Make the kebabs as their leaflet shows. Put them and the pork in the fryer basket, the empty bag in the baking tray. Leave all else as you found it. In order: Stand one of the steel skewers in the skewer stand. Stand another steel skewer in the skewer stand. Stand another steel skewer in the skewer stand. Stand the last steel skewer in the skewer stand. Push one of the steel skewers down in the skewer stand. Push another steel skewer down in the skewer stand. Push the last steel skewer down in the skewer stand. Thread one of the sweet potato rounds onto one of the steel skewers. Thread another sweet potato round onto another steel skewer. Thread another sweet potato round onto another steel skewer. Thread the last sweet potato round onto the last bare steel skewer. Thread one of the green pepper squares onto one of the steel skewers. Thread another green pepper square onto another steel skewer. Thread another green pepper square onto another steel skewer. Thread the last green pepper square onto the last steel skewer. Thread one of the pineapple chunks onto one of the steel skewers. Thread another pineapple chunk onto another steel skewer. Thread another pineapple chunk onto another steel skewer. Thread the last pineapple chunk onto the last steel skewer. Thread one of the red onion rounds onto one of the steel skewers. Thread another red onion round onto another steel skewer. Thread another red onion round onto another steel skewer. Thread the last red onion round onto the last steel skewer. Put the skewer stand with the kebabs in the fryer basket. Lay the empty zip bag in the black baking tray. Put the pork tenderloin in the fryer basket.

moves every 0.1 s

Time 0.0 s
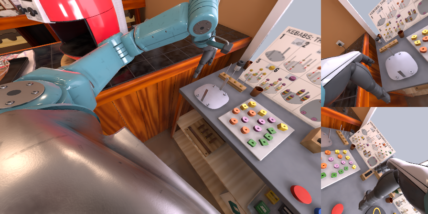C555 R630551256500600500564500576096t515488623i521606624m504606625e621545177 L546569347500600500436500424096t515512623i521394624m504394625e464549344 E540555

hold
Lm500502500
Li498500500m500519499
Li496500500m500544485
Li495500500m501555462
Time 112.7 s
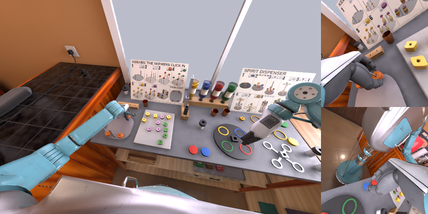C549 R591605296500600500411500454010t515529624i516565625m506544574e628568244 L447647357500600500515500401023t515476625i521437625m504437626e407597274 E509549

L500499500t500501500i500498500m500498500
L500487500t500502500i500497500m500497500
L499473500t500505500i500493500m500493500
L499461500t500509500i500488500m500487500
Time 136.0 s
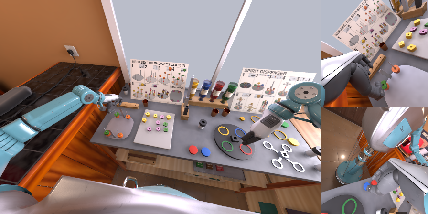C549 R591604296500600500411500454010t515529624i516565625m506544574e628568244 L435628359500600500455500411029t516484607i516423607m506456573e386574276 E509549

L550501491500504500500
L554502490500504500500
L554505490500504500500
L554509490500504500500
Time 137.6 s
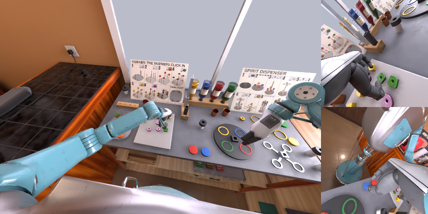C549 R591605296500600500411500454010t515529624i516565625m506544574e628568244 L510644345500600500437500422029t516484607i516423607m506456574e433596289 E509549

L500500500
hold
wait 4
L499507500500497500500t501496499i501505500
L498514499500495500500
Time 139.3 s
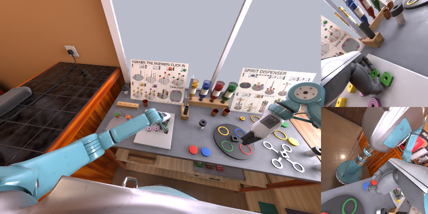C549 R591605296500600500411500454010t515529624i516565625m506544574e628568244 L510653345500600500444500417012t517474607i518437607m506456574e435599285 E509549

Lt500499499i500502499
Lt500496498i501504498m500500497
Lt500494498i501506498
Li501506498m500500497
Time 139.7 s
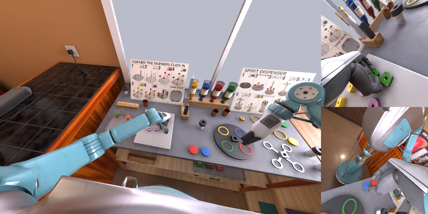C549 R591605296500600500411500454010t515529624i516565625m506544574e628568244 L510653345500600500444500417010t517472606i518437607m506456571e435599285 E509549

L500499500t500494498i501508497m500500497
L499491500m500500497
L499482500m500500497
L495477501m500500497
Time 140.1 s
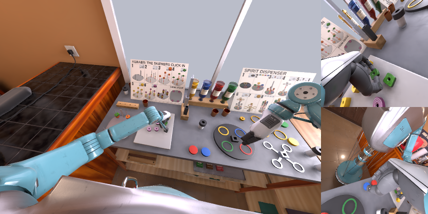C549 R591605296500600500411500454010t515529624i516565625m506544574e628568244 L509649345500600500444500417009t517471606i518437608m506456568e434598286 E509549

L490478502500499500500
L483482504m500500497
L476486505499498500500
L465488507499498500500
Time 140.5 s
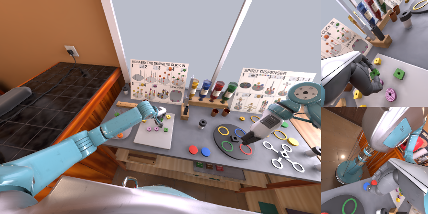C549 R591605296500600500411500454010t515529624i516565625m506544574e628568244 L501641346500600500446500416009t517471606i518437608m506456565e428596286 E509549

L457487508500497500500t500496498m500499498
L454487509500497500500e463487497
L453486509500497500500
L453486510500497500500
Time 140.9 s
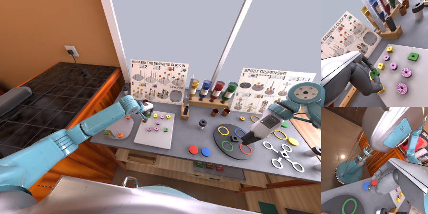C549 R591605296500600500411500454010t515529624i516565625m506544574e628568244 L481635350500600501449501414010t518471606i518437608m506455563e413592285 E509549

L453487509499497500500
L453486509499497500500
L453487509500497500500
L454490509500497500500
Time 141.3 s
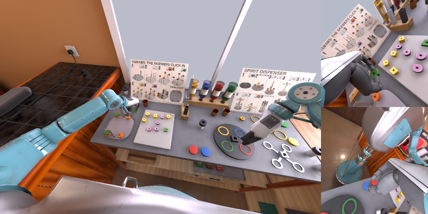C549 R591605296500600500411500454010t515529624i516565625m506544574e628568244 L461630354500600500453500412010t518471606i518437608m506455563e400585282 E509549

L457494509500497500500
L464498507500497500500
L473501505
L485501503
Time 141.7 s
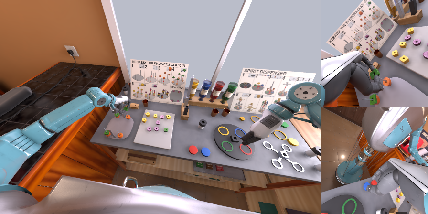C549 R591605296500600500411500454010t515529624i516565625m506544574e628568244 L447629357501600500456501410010t518471606i518437608m506455563e392580278 E509549

hold
L499501500500499501500
L500500500
hold
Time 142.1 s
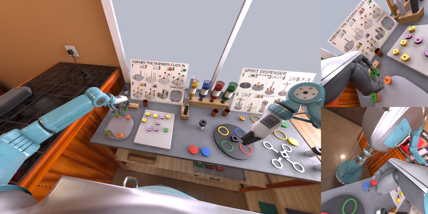C549 R591605296500600500411500454010t515529624i516565625m506544574e628568244 L447629357500600500457500410010t518471606i518437608m506455563e391579278 E509549

hold
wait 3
L500506500
L499512499
L499516499
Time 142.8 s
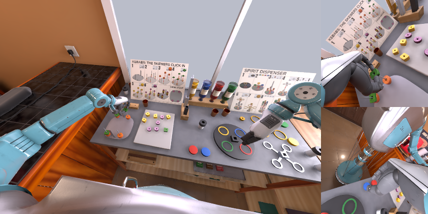C549 R591605296500600500411500454010t515529624i516565625m506544574e628568244 L446632357500600500457500410010t518471606i518437608m506455563e392580277 E509549

L500518500
L500523500
L501526500
L500525500
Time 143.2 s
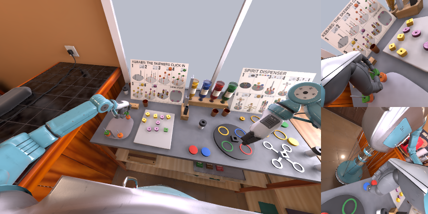C549 R591605296500600500411500454010t515529624i516565625m506544574e628568244 L446641357500600500457500410010t518471606i518437608m506455563e394584277 E509549

L500521500
L500512499
L500504500
hold
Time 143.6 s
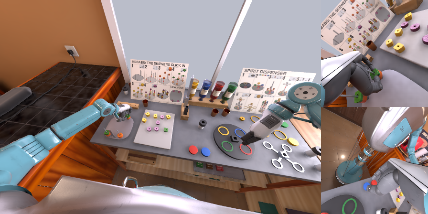C549 R591605296500600500411500454010t515529624i516565625m506544574e628568244 L446647357500600500457500410010t518471606i518437608m506455563e396586276 E509549

hold
L500501500t499497498i501507497
Lt500499499i501502499
L500501500t500501500i500499500
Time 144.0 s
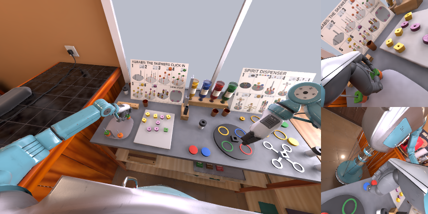C549 R591605296500600500411500454010t515529624i516565625m506544574e628568244 L446647357500600500457500410010t518471606i518437608m506455563e396586276 E509549

L500499500t500502500i500499500
L500488500t500503500i500498500
L500475500t500503500i500498500
L500466500t499506500i499494500m500500502
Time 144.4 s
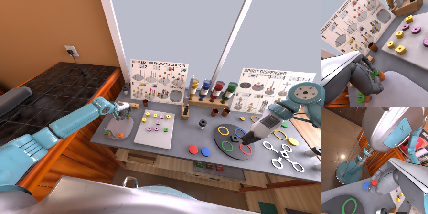C549 R591605296500600500411500454010t515529624i516565625m506544574e628568244 L447642357500600501457500410014t518474606i518434608m506455563e394584276 E509549

L500465499t497510501i498489499m500501506
L503471499
L507480498t499505500i499494500m500500506
L515490495499499499500m500500506e502499505
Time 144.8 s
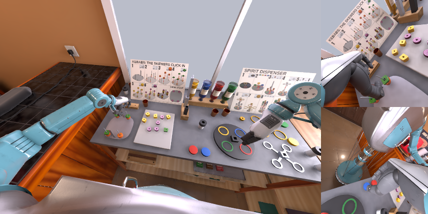C549 R591605296500600500411500454010t515529624i516565625m506544574e628568244 L448630356500600500457500410028t515483607i516423607m506456569e392580278 E509549

L523497492499498499500
L535504488500497500500
L544509485500496500500
L548513483500496500500
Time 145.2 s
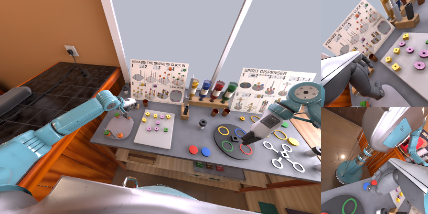C549 R591604296500600500411500454010t515529624i516565625m506544574e628568244 L462630351500600500461500408029t516484607i516423608m506456574e398585280 E509549

L548513483500496500500
L548513483500496500500
L548513483500496500500
L548514483500496500500
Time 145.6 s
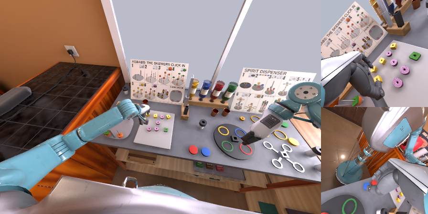C549 R591604296500600500411500454010t515529624i516565625m506544574e628568244 L482636344501600500466500406029t516484607i516423608m506456574e413595281 E509549

L548514483500496500500
L548514483500496501500
L546513483500496500500e540510498
L538511486500496500500e533507498
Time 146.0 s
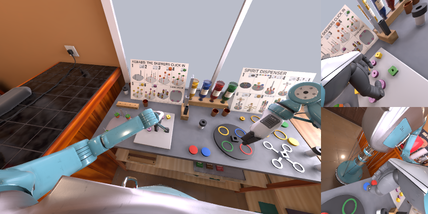C549 R591605296500600500411500454010t515529624i516565625m506544574e628568244 L502642337500600499472499404029t516484607i516423608m506456574e430602280 E509549

L528508490e525505498
L515504495501499500500e513503499
L505501498
L500500500
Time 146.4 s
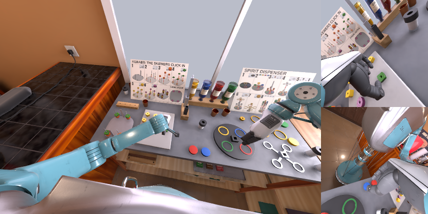C549 R591605296500600500411500454010t515529624i516565625m506544574e628568244 L510644334500600500475500403029t516484607i516423608m506456574e437603280 E509549

hold
hold
hold
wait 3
L500507500500497500500t501495500i501505500
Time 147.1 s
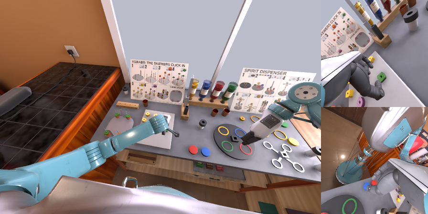C549 R591605296500600500411500454010t515529624i516565625m506544574e628568244 L510644334500600500475500403029t516484607i516423608m506456574e437603280 E509549

L500515500500494500500
L501519500500493500500i501505500
L501519500500494500500t500497500i500505500
L500515499500496500500i500505500
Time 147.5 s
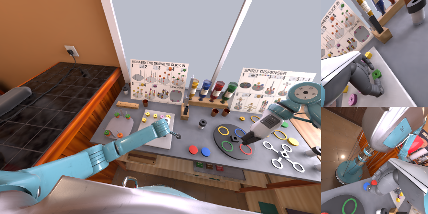C549 R591605296500600500411500454010t515529624i516565625m506544574e628568244 L510652334500600500484500401020t516478607i517430608m506456574e440604277 E509549

L500509500t500498500i500505500
L500504500i501505500
Lt501496499i501505500
Li501505500
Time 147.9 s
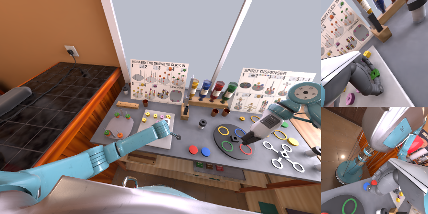C549 R591605296500600500411500454010t515529624i516565625m506544574e628568244 L510653334500600500485500401014t517475606i518436607m506456574e441605276 E509549

Lt501496500i500505500
Lt500501500i499500500
Lt500498499i500502499m500500499
Lt500495498i501504498m500500497
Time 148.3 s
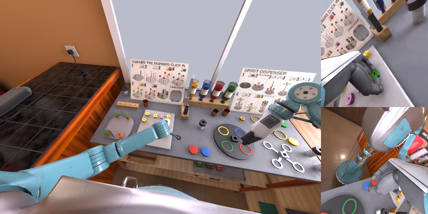C549 R591605296500600500411500454010t515529624i516565625m506544574e628568244 L510653334500600500485500401012t517474606i518437607m506456573e441605276 E509549

Lt500493498i501506498
Lt500495498m500500497
L499500500t500494498i501508497m500500497
L499491501m500500497
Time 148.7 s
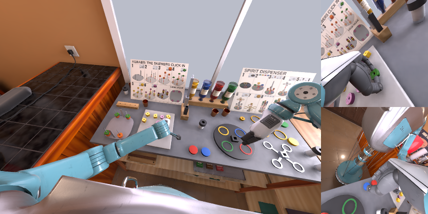C549 R591605296500600500411500454010t515529624i516565625m506544574e628568244 L510653334500600500485500401010t518472606i518437608m506456569e441605276 E509549

L498481501m500500497
L495476500
L489478498m500500497
L480482496
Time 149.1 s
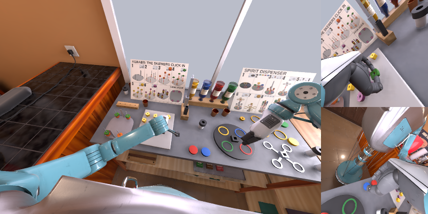C549 R591605296500600500411500454010t515529624i516565625m506544574e628568244 L507644334500600500485500401010t518471607i518437608m507456566e438604277 E509549

L471487495e472497498
L461488494m500499498
L453488493
L450487492
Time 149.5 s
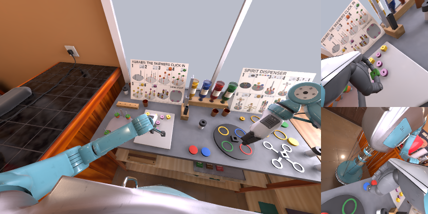C549 R591605296500600500411500454010t515529624i516565625m506544574e628568244 L489638331500600500485500401010t518471607i518437608m507455564e423603275 E509549

L450487492
L450487492
L450487492e452478487
L450487492e451472486
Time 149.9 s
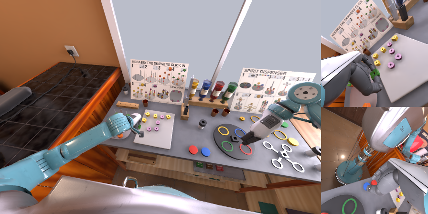C549 R591605296500600500411500454010t515529624i516565625m506544574e628568244 L468633328500600501485501401010t518471607i518437608m507455563e403596268 E509549

L449487492
L450490492
L452494492
L460498494
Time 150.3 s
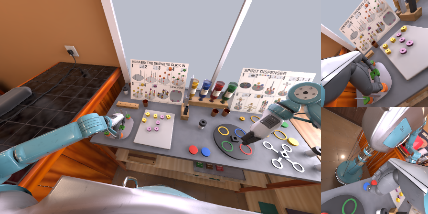C549 R591605296500600500411500454010t515529624i516565625m506544574e628568244 L447629324500600500485500401010t518471607i518437608m507455563e383581260 E509549

L470501495
L484501498
hold
hold
hold
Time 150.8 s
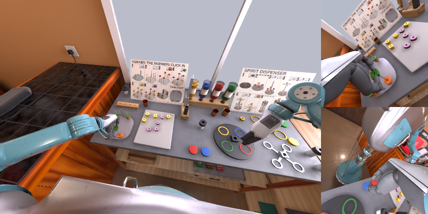C549 R591605296500600500411500454010t515529624i516565625m506544574e628568244 L441629323500600500485500401010t518471607i518437608m507455563e377573257 E509549

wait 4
Lt499496497i502509496m500500499
hold
hold
L500506499
